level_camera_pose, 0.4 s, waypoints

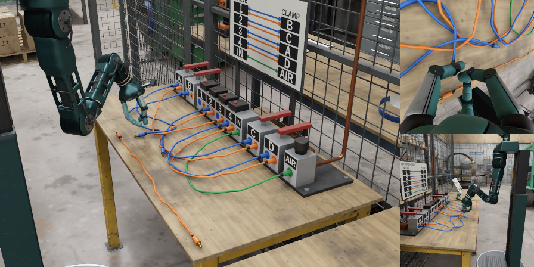R -221 715 1575, 37 84 -39, -27 -30 -92, 10, tips 0 -14 153, -10 -6 133, -13 7 152. Base. Camera 1605, -1 44 90, 100 2 0
R445679644537584461473470408010t500500500i500500500m500500500 B500500500

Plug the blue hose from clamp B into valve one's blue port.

R460679627511584446437464431010t500499500i501501501m500499500
